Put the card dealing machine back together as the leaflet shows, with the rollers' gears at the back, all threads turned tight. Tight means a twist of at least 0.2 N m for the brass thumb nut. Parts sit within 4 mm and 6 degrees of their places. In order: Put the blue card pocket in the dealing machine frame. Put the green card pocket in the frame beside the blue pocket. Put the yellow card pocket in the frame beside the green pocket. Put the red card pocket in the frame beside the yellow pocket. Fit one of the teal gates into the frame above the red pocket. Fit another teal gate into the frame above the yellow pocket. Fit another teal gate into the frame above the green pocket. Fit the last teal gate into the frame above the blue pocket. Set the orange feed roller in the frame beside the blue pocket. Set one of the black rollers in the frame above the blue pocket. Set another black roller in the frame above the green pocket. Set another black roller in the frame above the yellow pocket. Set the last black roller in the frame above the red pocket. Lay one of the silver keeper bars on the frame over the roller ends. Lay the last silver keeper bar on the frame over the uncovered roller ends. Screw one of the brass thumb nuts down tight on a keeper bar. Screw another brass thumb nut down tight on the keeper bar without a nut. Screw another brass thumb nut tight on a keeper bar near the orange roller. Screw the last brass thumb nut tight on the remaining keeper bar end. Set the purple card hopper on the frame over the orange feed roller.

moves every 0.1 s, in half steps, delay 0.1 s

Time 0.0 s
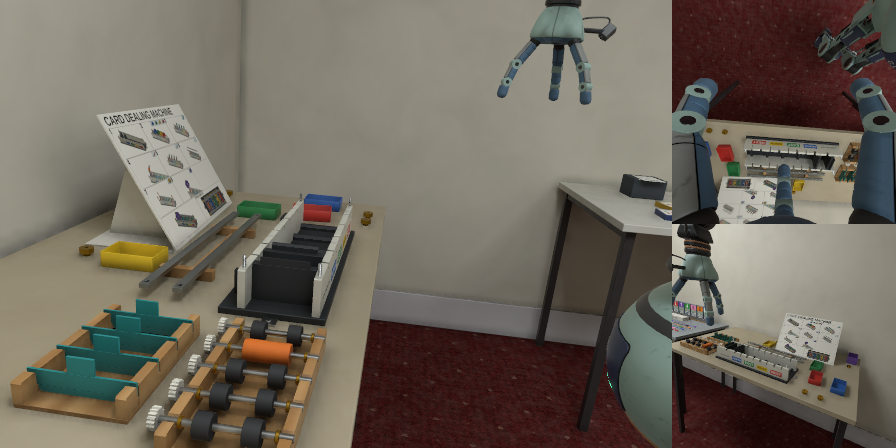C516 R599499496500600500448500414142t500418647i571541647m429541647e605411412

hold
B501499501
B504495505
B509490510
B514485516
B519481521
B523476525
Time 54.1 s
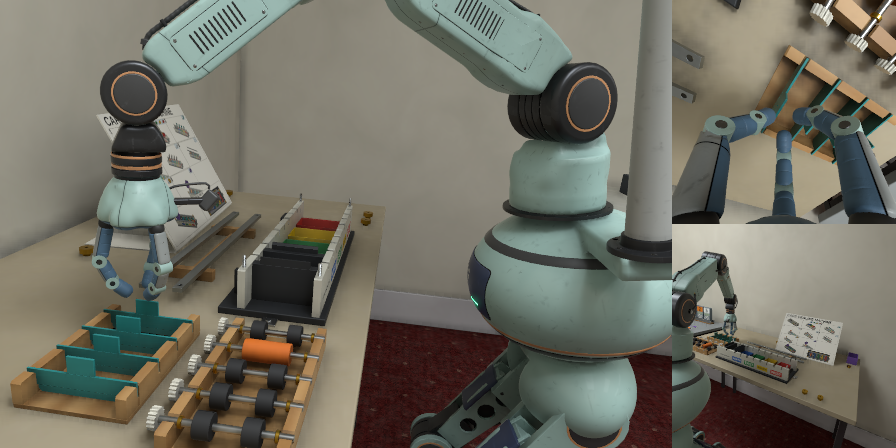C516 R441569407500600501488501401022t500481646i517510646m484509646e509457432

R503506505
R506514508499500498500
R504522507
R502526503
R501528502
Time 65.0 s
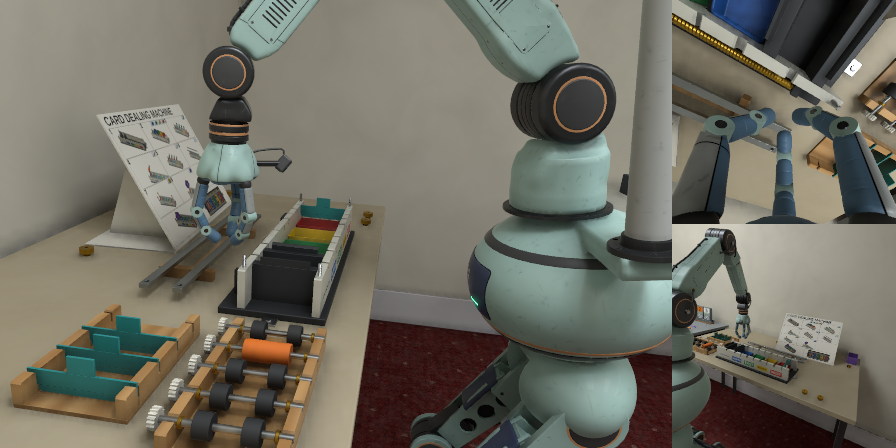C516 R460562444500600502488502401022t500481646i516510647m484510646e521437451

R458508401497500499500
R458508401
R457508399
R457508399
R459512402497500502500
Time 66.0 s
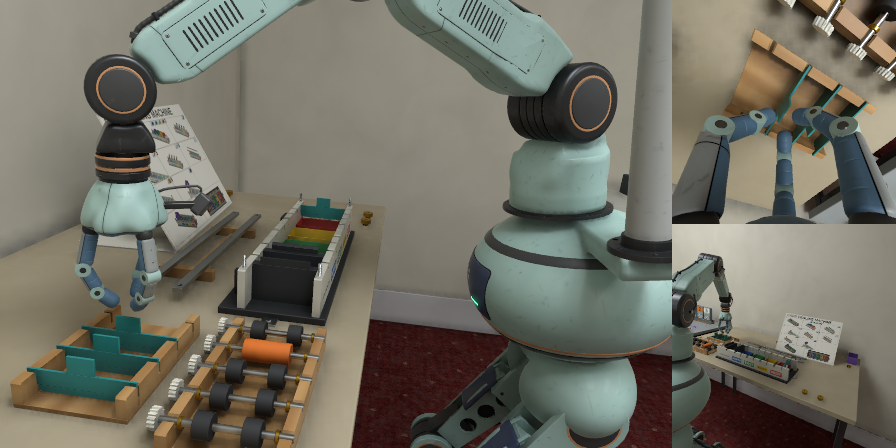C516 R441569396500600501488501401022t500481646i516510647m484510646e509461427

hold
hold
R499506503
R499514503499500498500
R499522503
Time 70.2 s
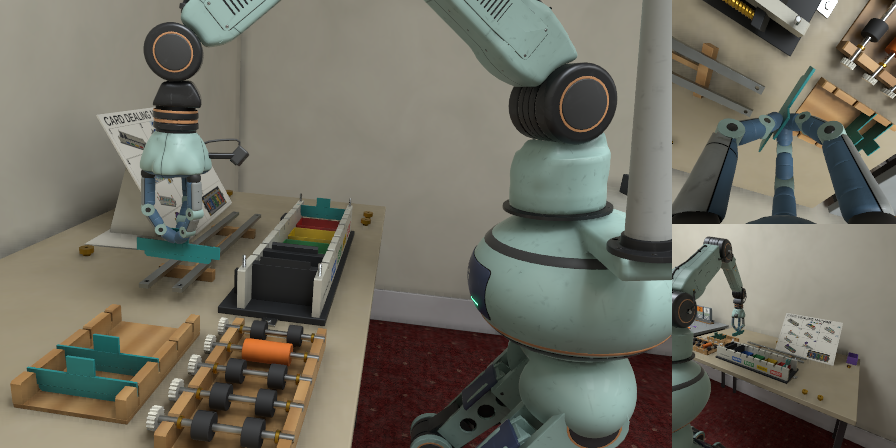C516 R448557431500600500488500401000t500490645i505504645m495504645e516443444

R532496606503500501500
R535496604
R541496602
R544498600
R549498600502500499500
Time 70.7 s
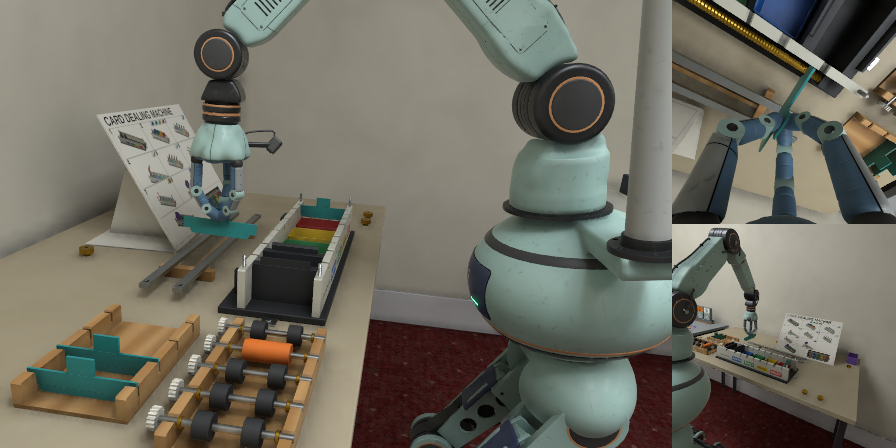C516 R457556459499600500488500401000t500490645i505504645m495504645e522435457

R554496596
R557496594
R559496590
R564496590503502498500
R568496589
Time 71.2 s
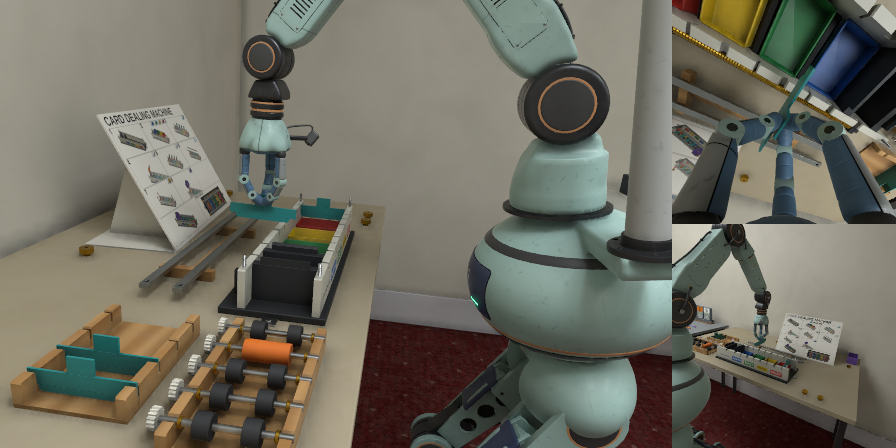C516 R472555485500600501487501401000t500490645i505504645m495504645e530429468

R567496587
R567498587
R566500586503500501500
R561506577
R542514553
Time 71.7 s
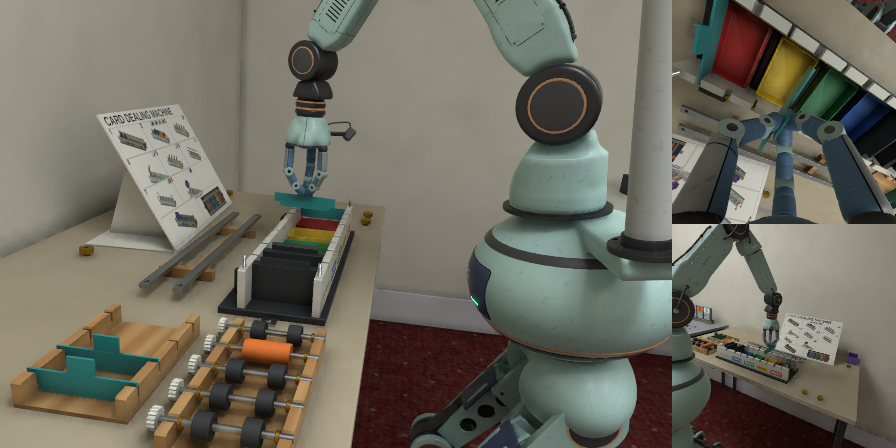C516 R490555508500600502487502401000t500490645i505504645m495504645e538425477

R525520531
R512514514
hold
R500500500
hold
hold
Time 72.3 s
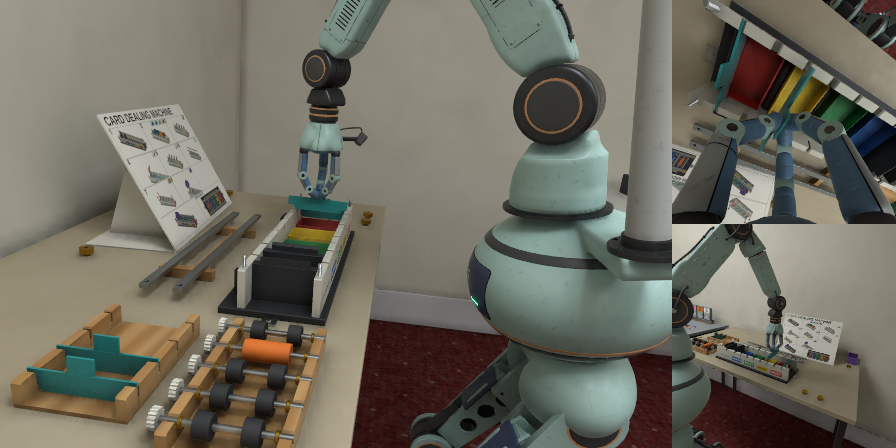C516 R495558515500600502487502401000t500490645i505504645m495504645e539426481

R499508498502500499500
R499514498
R502518499
R502520499
R500520500
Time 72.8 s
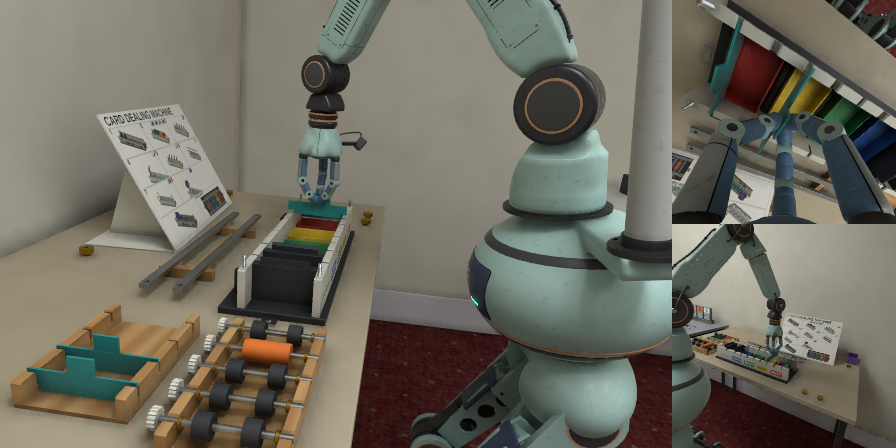C516 R496561515500600503487503401000t500490645i505504645m495504645e537428482

R500518500
R500518500
R500518500
R500518500
R500516500
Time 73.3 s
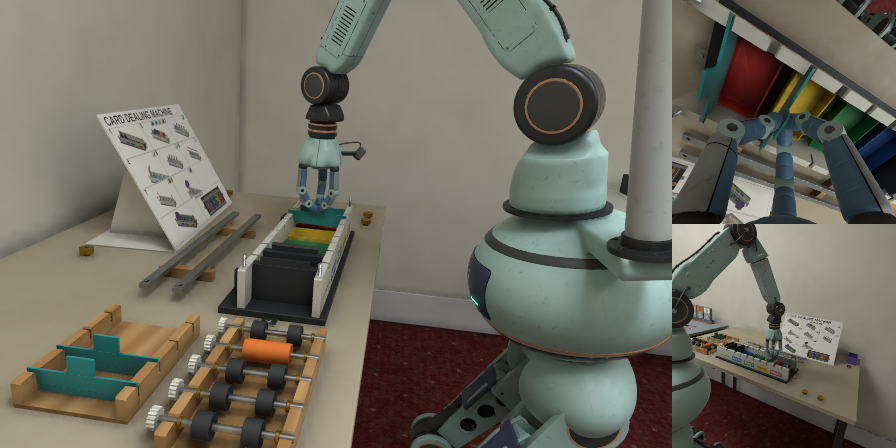C516 R495566515500600503487503401000t500490645i505504645m495504645e534430483

R500510500
hold
hold
Rt500515492i482489487m518489487
Rt500505497i493496496m507496496
Rt500499500i501500500m499500500
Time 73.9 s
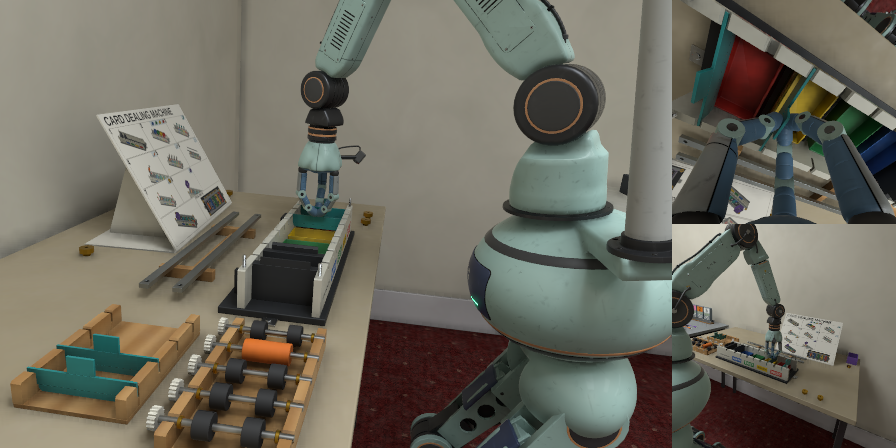C516 R495568515500600503487503401000t500490646i506504645m495504645e533431484

Rt500497500i503502500m497502500
Rt500496500i504502500m496502500
Rt500492500i508504500m492504500
Rt500492501i508504501m492504501
Rt500497501
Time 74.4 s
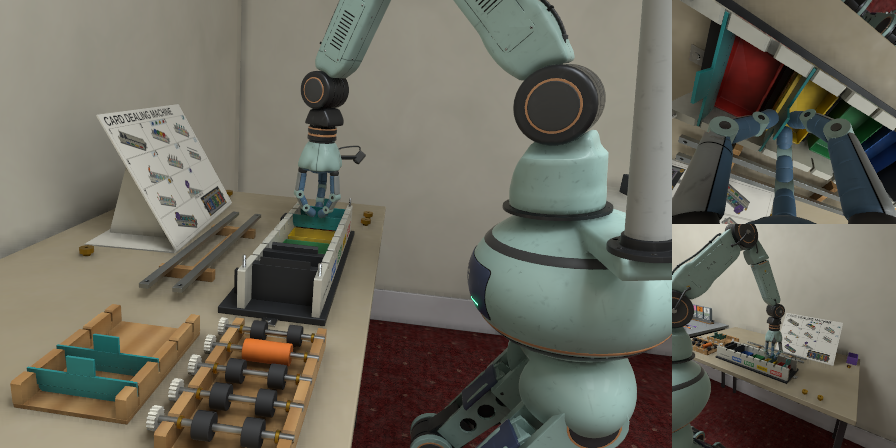C516 R495568515500600503487503401014t500483646i512507646m489507646e533432484

hold
Rt500501500
Rm499500500
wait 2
R500482500
R498462497
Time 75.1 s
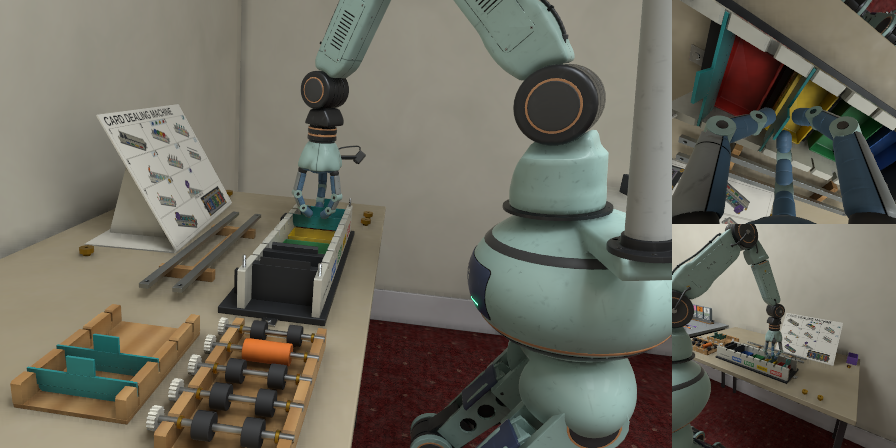C516 R496567514500600503487503401021t500481647i516509646m484509647e533432484

R491450479
R481450457
R471466435499500498500
R464482416
R458496408
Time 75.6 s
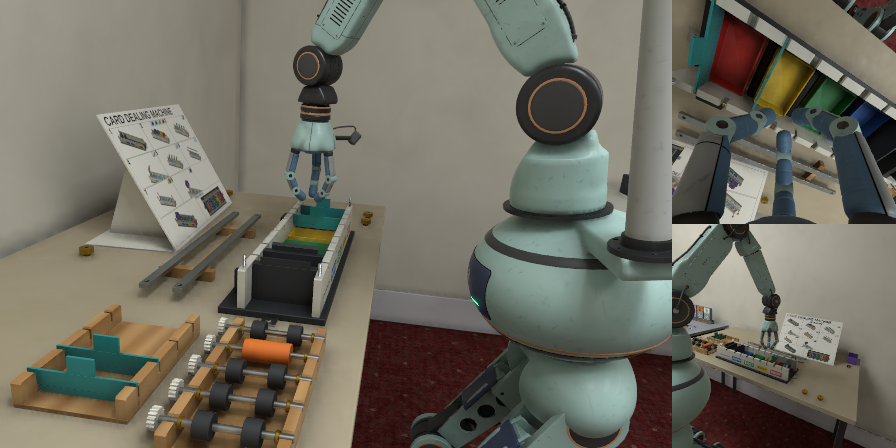C516 R491556504501600503487503401021t500481647i516509646m484509647e538425477

R459502405
R457504402
R457504402
R458506403497500502500
R457506402
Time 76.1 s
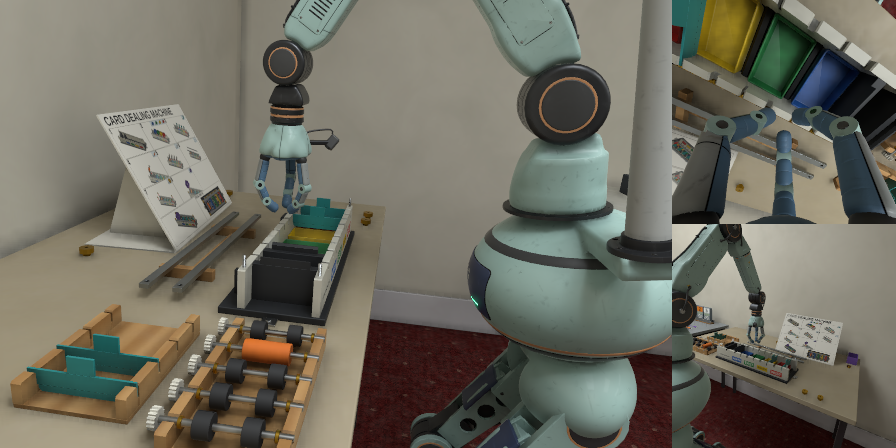C516 R479557478501600504487504401021t500481647i516509646m484509647e534426466

R457504402
R458504403497498499500
R458504403
R457504402
R457504402
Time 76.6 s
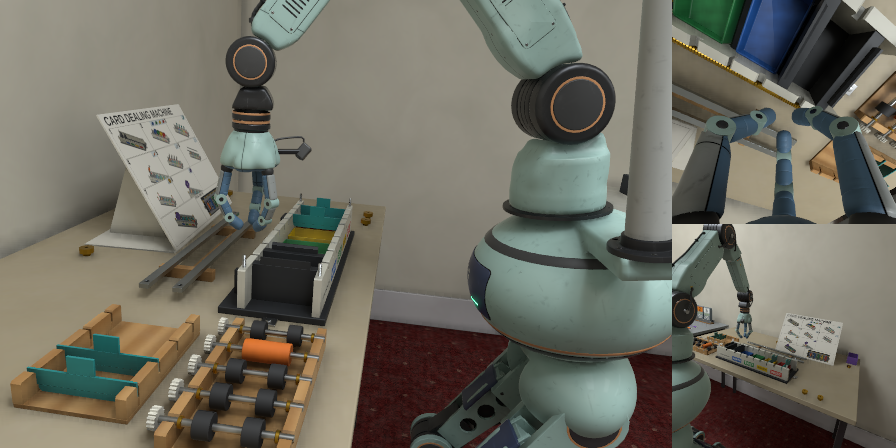C516 R468558451501600502488503401021t500481647i516509646m484509647e527430455

R457504402497500502500
R457504402
R457504402
R458504403
R458506403
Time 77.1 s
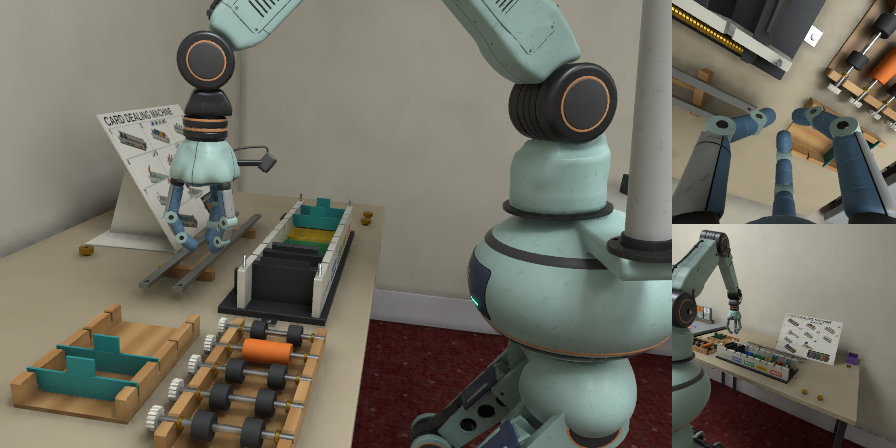C516 R458559427500600502488502401021t500481647i516509646m484509647e520438443

R458506403
R458504403
R457506402
R456512404497500502500
R460524411
